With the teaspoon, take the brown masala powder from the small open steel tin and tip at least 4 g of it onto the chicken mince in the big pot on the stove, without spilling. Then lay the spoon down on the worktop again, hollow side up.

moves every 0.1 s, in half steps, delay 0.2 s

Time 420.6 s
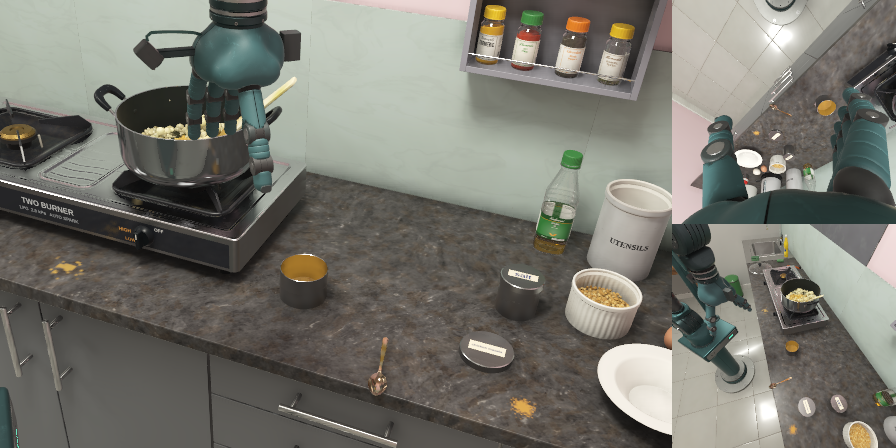C532 R480590427500600500457500590126t500424645i535574647m512574647r488574647l465574647

hold
Ri500503499l500503499
Ri500511495l500511495
Ri500517491l500517491
Ri500519489l500519489
Ri500516489l500516489
Ri500512491l500512491
Ri500508493l500508493
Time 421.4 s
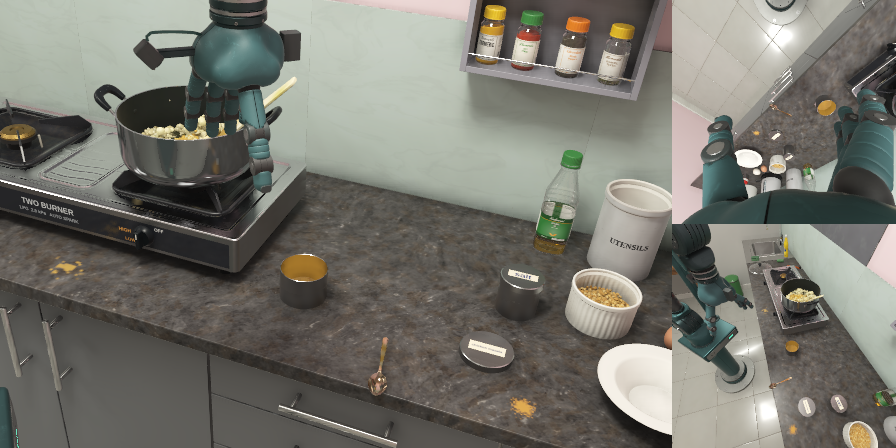C532 R480590427500600500457500590126t500424645i535592637m512574647r488574647l465592637

Ri500505496l500505496
hold
R504508507500506500500t500504500m500496500r500496500
R515518518500512500500t500507500m500493500r500493500
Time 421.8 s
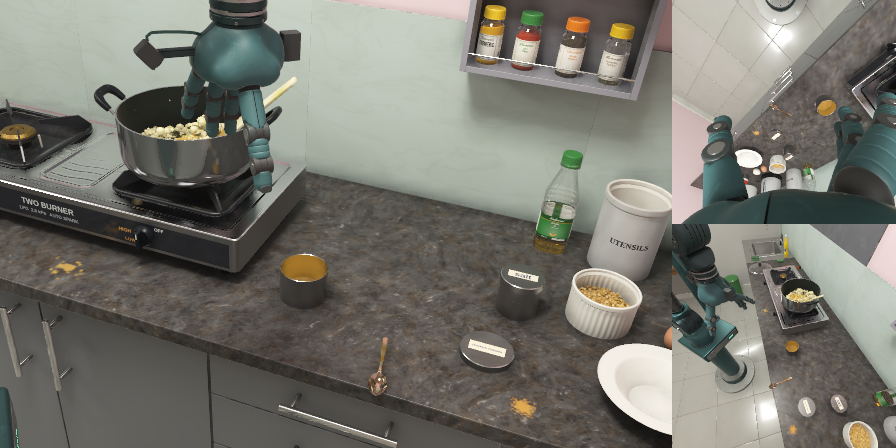C532 R480590427500600500457500590126t500424644i535602629m512574647r488574647l465602629

R527534535500524500500t500510500m500491500r500491500
R535548549500532500500t500510499m500490499r500490499
R539558559500538500500t500505501i500499501m500498500r500498500l500499501
R540564563500542500500t500514503i500495504m500489502r500489502l500495504
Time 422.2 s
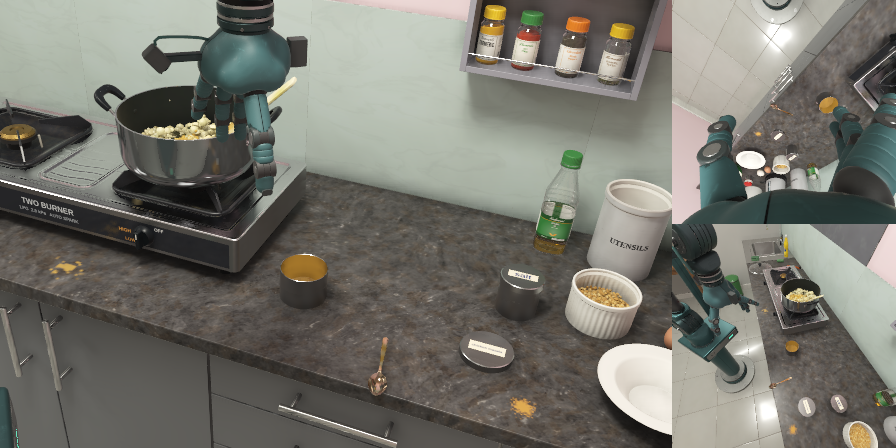C532 R483594432500600500467500594115t500432645i535603629m512565647r488565647l465603629

R538566563502542499500t500498499i500499500m500498500r500498500l500499500
R536568564503542501500t500500498i500501499m500498499r500498499l500501499
R532568563502542499500t500499498
R530572564500542500500t500506500i500501500m500496500r500496500l500501500
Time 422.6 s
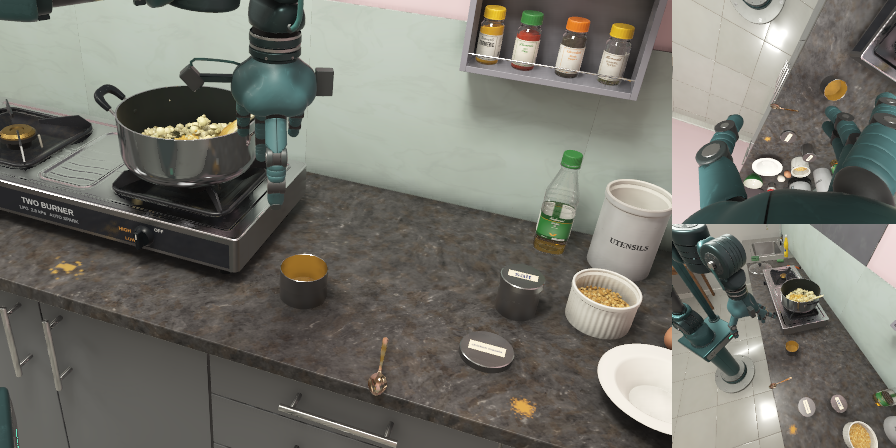C532 R490606443500600500493500600102t500438646i535600631m512557648r488557648l465600631

R525570563500542500500t500519501i500495504m500485501r500485501l500495504
R525574561500542500500t500501500i500500501m500501500r500501500l500500501
R520574561502540499500t500497499i500501499l500501499
R518576561502540499500
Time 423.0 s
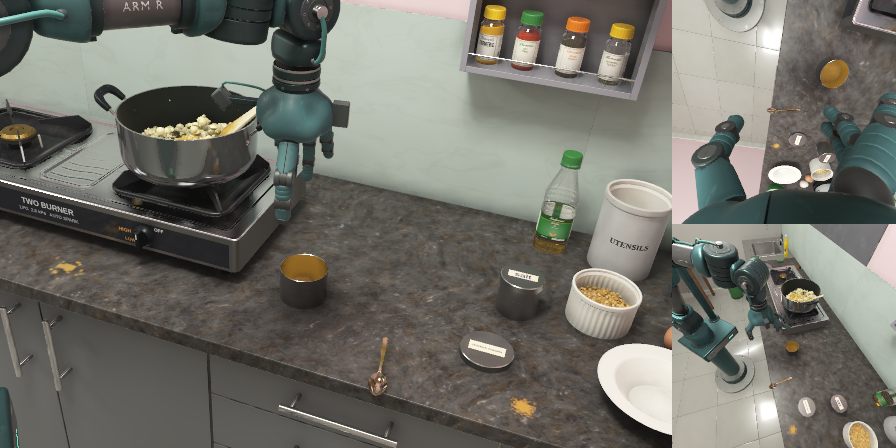C532 R495620456499600500521500598087t500445646i535600631m512550647r488550647l465600631

R516578562502542499500
R514580561500542500500
R511582559500542500500m500501500r500501500
R509580558500540500500
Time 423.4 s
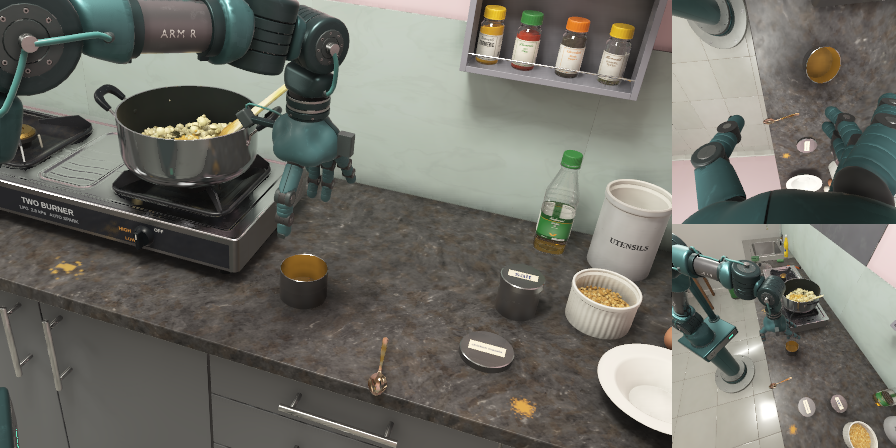C532 R499634467499600501546500589100t500440645i535602629m512558647r488558647l465602629

R505582559500542500500
R503584558499542498500
R500586557499542498500
R497584554499540498500
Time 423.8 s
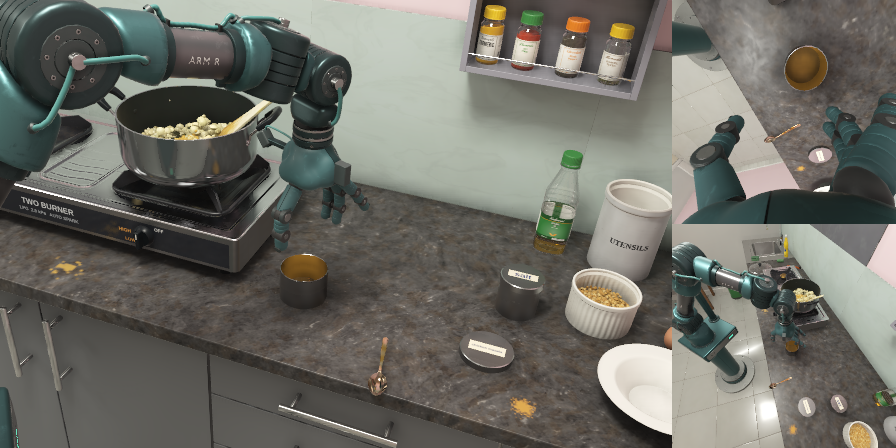C532 R500650478499600500569501573101t500440644i535602629m512559647r488559647l465602629

R496574546500534500500
R495558535502526499500
R497536522502518499500
hold
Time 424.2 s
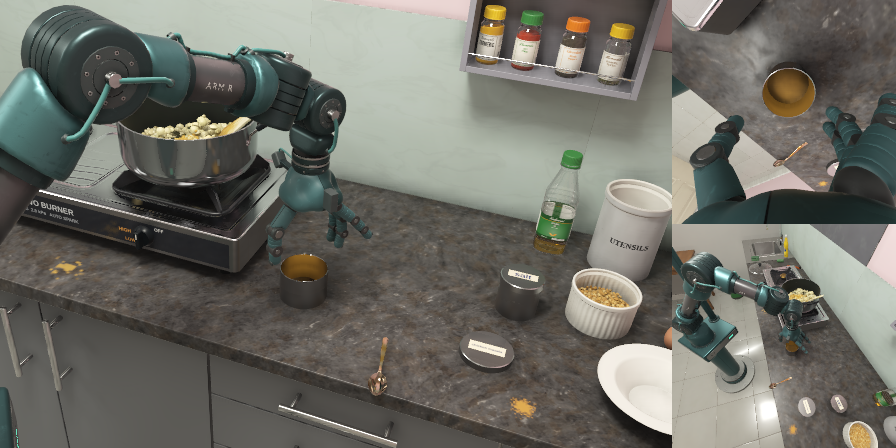C532 R499665488500600499584501554101t500440644i535602629m512559647r488559647l465602629

R501504502
hold
hold
R502514499
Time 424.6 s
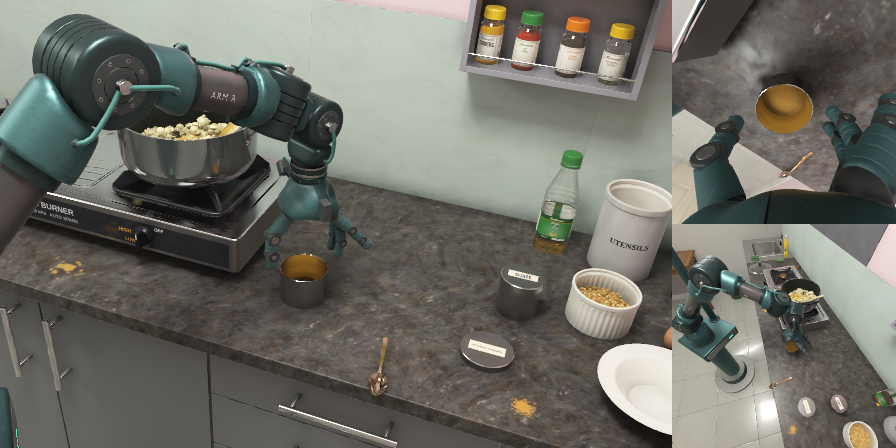C532 R499668490500600500587500549101t500439644i535602629m512559647r488559647l465602629

R504528499500502500500
R504546499
R502552499
R502550499
R502538499
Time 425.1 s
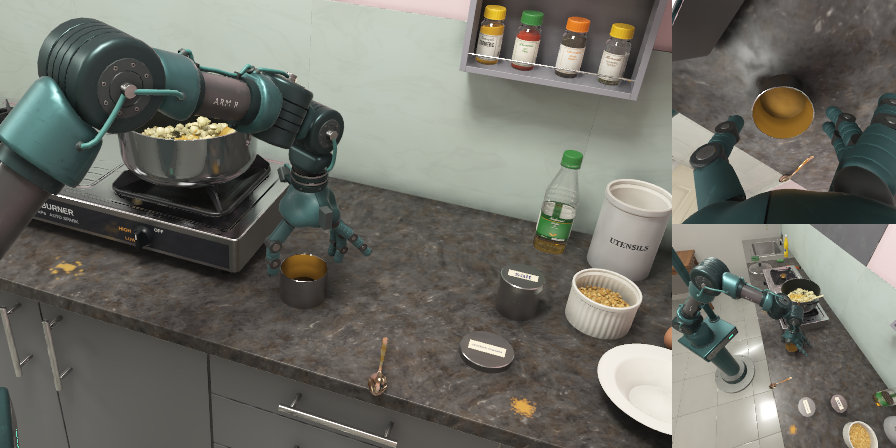C532 R500674490500600500588500548101t500439644i535602629m512559647r488559647l465602629

R500524500
hold
hold
Rt500502500m500499500r500499500
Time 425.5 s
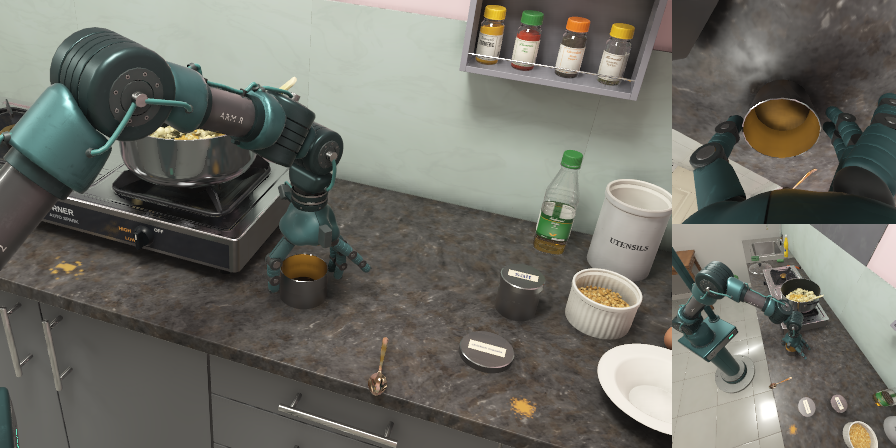C532 R500680490500600500588500548101t500439644i535602629m512559647r488559647l465602629

Rt500505500m500496500r500496500
hold
Rm500496500r500496500
Rm500495500r500495500
Rt500502500
Rt500503500m500495500r500495500
Rt500503500m500495500r500495500
Rt500504500m500495500r500495500
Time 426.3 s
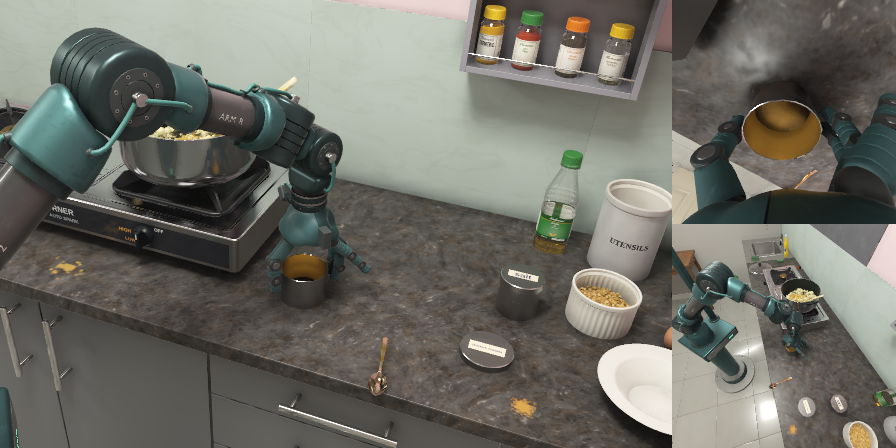C532 R500680490500600500588500548085t500445644i535602629m512549647r488549647l465602629

Rt500504500m500495500r500495500
Rt500504500m500495499r500495499
Rt500504500m500495497r500495497
Rt500499500m500499500r500495495
Rt500503500m500497501r500498501
Rt500507500i500496503m500495501r500496502l500496503
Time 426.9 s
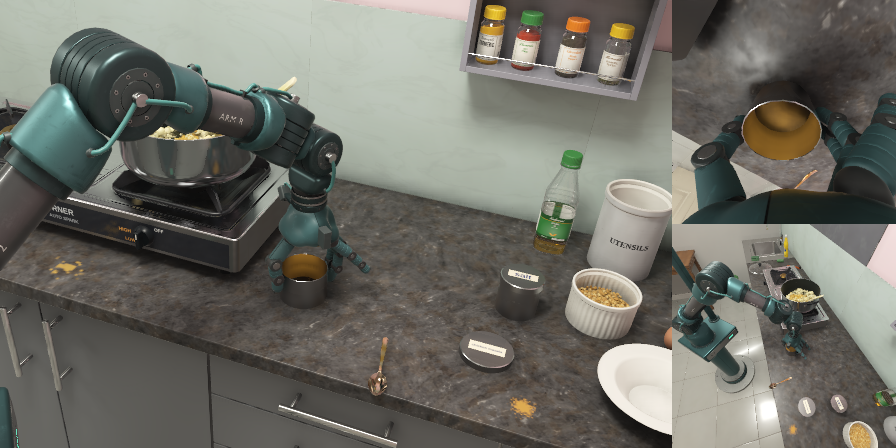C532 R500680490500600500588500548079t500447644i535602629m512544645r488544644l465602629

Rt500511500i500494505m500492500r500494502l500494505
Ri500494505r500493501l500494505
Rt500511500i500494505m500491497r500492498l500494505
Ri500494505l500494505
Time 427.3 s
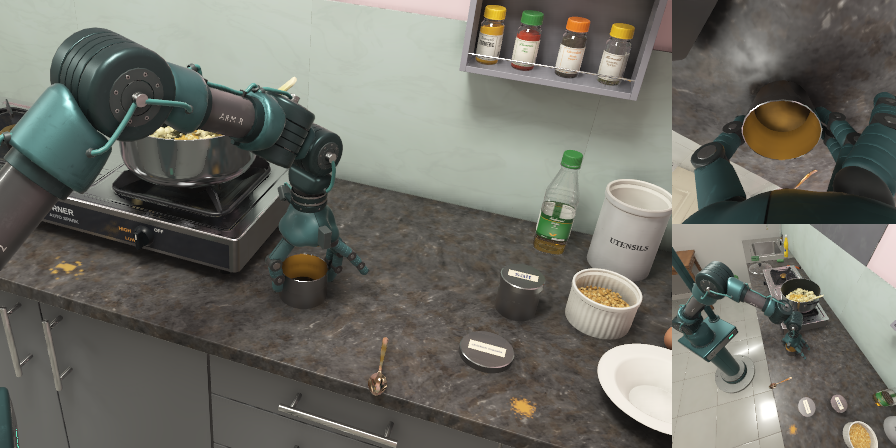C532 R500680490500600500588500548077t500448644i535597634m512544646r488543646l465597634

Ri500493505l500493505
Ri500493504l500493504
Ri500494504m500491499l500494504
R500490500i500494504l500494504
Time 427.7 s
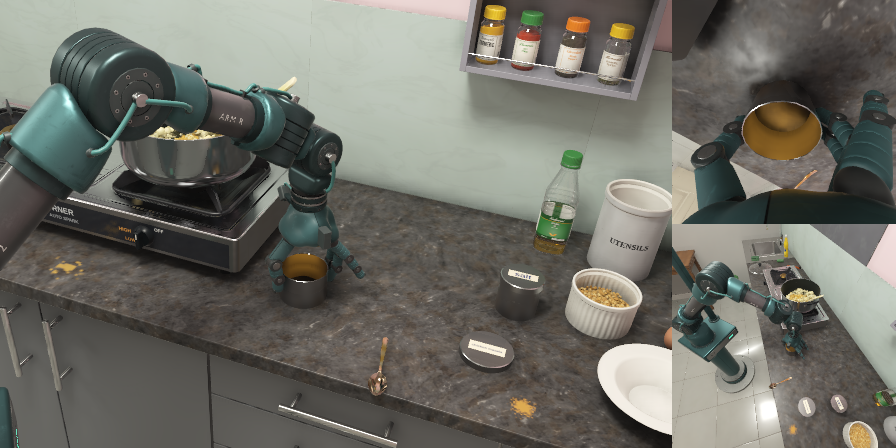C532 R500680490500600500588500548077t500448644i535589640m512544644r488543644l465589640

R500472500i500494503l500494503
R500458500503500495500i500498501l500498501
R499458498506500487500i500499500l500499500
R497466499512500479500i500498501l500498501
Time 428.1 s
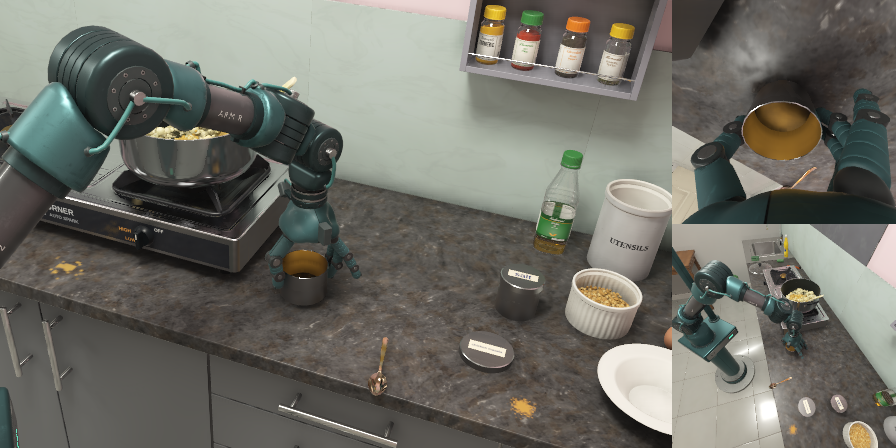C532 R500676490501600501588499548077t500448644i535583643m512544644r488543644l465583643

R496472499516500472500
R496476499518500466500
R495478497518500465500
R497476497519500462500
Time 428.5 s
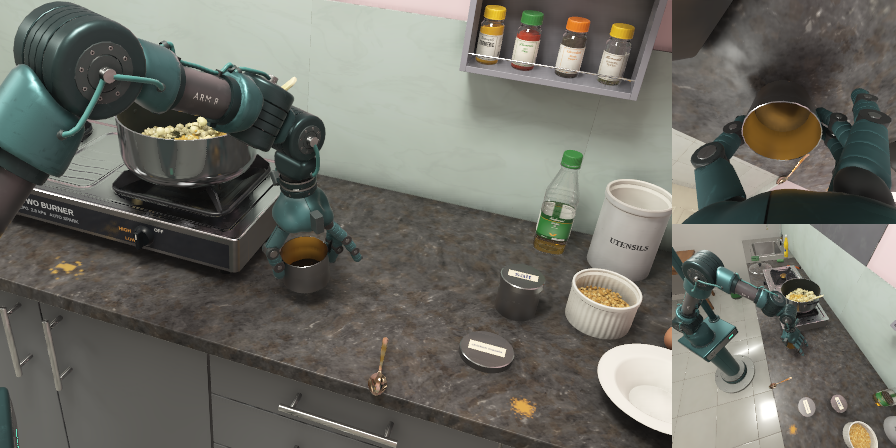C532 R500671490517598510586481547077t500448644i535581644m512544644r488543644l465581644

R495474497519500462500
R495466497519500462500
R497456497518500465500
R497448499518500465500
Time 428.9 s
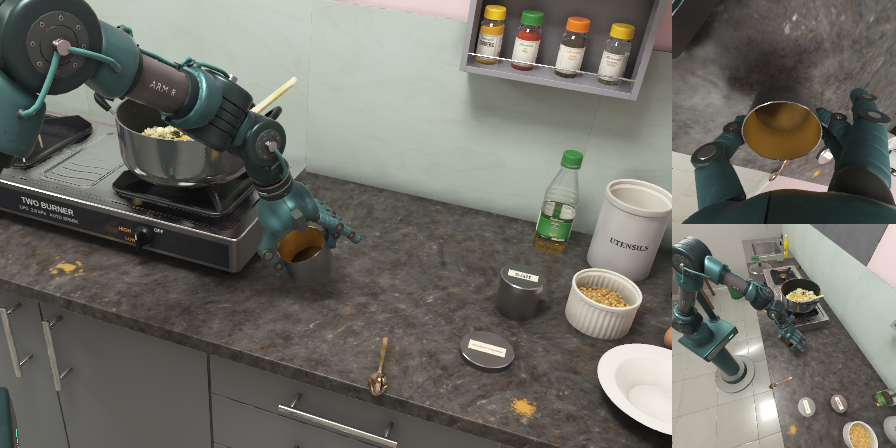C532 R499666489540589522578455543077t500448644i535581644m512544644r488543644l465581644

R497446499520500464500
R496454499520500464500
R497466499520500464500
R497482499518500465500
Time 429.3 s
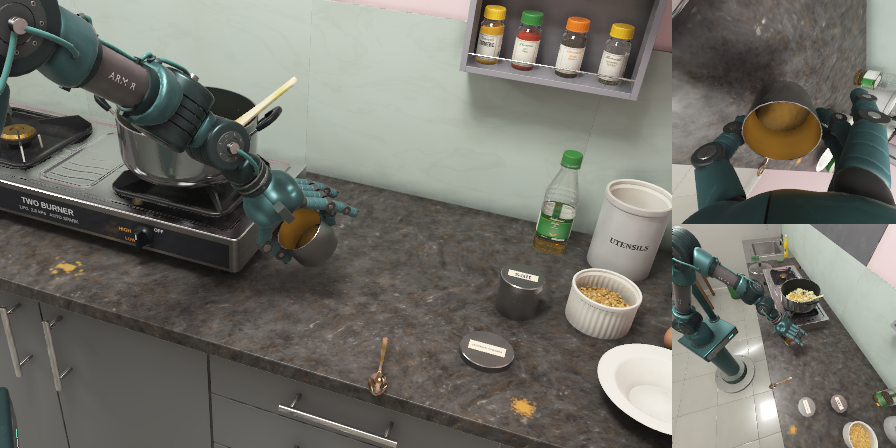C532 R499656489559574532565433535077t500448644i535581644m512544644r488543644l465581644

R497494499520500464500
R497502499520500464500
R497504499519500462500
R499504498519502462500
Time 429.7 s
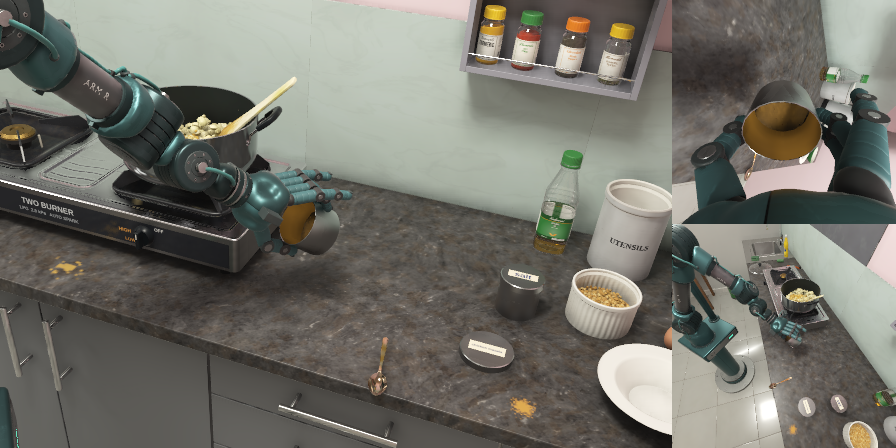C532 R499653489573554540548416526077t500448644i535581644m512544644r488543644l465581644

R499504498519502462500
R498504501518500465500
R498504501517500469500
R499502503513498477500
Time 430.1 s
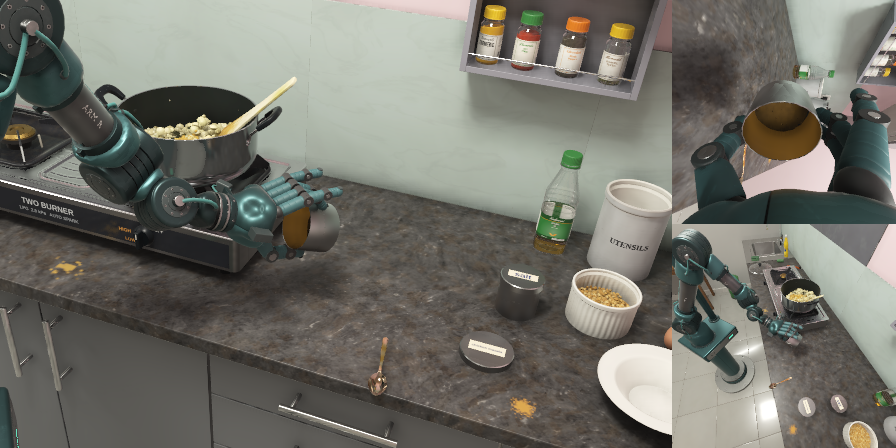C532 R499654489584531545527405514077t500448644i535581644m512544644r488543644l465581644

hold
hold
R500500500499502498500
hold
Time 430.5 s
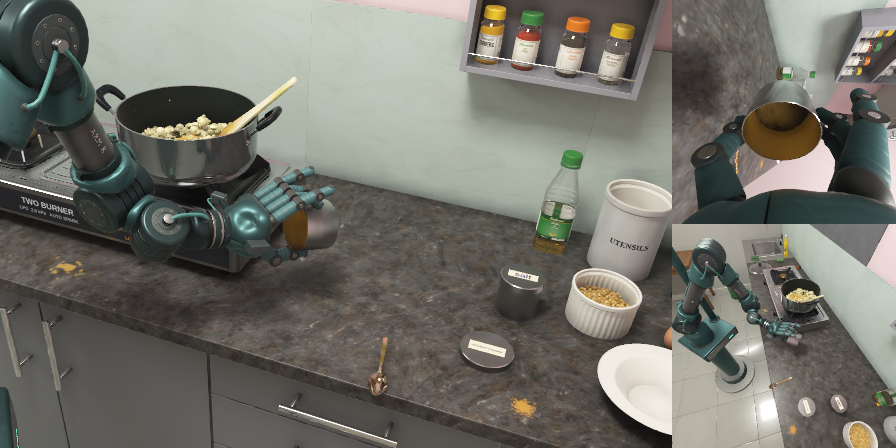C532 R499654489586519548517402509077t500448644i535581644m512544644r488543644l465581644

hold
R504498499495502510500
R506498498488502521500
R508494497485500530500
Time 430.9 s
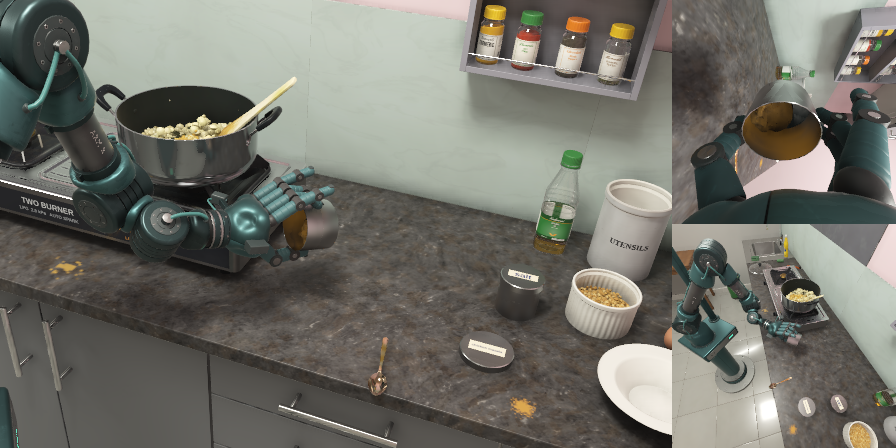C532 R499654489586521546518402510077t500448644i535581644m512544644r488543644l465581644

R504496499482498535500
R504494499482498540500
R504494501480498540500
R506494500479498539500
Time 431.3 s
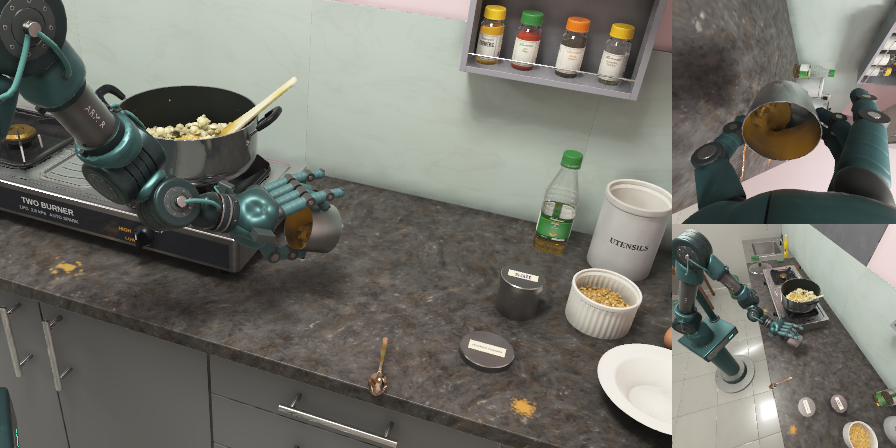C532 R500654489578546542541411522077t500448644i535581644m512544644r488543644l465581644

R508498499479500539500
R508506499481500538500
R508520499481500538500
R510534499481500538500
